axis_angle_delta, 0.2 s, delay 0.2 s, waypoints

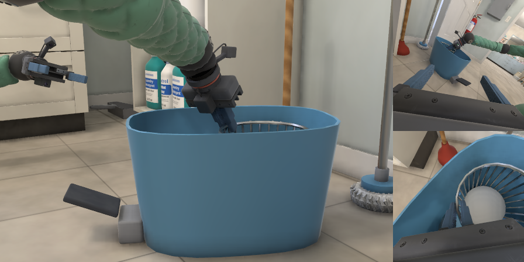R 969 -107 213, 54 20 -82, 45 -89 8, 11. L 720 307 302, 35 -93 -7, -89 -36 29, 110. Camera 469 -897 418, 46 86 -23, 88 -48 -1

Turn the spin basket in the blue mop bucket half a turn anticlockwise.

right position: -2.3 -1.7 0.0; rotation: 0.01 0.03 1.00 18.2; gripper: 0.8
left position: 0.0 0.0 0.0; rotation: 0.65 -0.71 -0.27 0.1
